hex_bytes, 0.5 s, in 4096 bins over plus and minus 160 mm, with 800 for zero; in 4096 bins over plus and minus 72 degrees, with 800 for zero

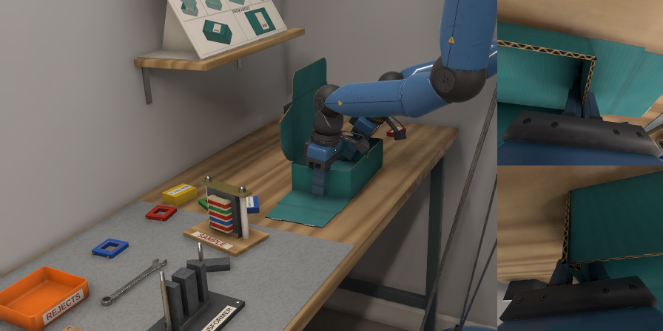R 242 565 1536, -42 86 29, -50 5 -87, 29. L 132 577 1322, -13 99 7, -51 0 -86, 6. Base. Camera 595, -2 36 93, 100 7 0

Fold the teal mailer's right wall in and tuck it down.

8697E18BC8337FD7DFB27800800800800800800FFF8008007FF
